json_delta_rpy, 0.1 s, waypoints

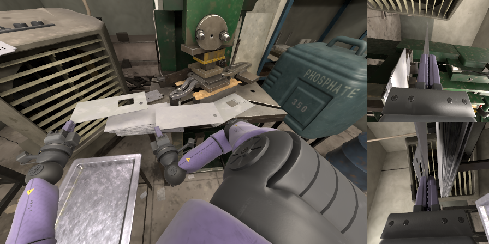R 373 -232 53, 90 -43 0, 0 0 -100, 1. L 595 -34 96, 82 -57 -1, 1 -1 100, 1. Head -51 46. Camera 108 -64 415, 44 -53 -73, -77 -64 0

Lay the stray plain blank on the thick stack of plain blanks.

{"right": {"position": {"x": 38.4, "y": 37.7, "z": -1.1}, "rotation": {"roll": -0.4, "pitch": 0.3, "yaw": 3.5}, "grip": 0.00}, "left": {"position": {"x": -0.5, "y": 0.1, "z": 0.2}, "rotation": {"roll": -0.3, "pitch": -0.1, "yaw": 0.0}, "grip": 0.00}}
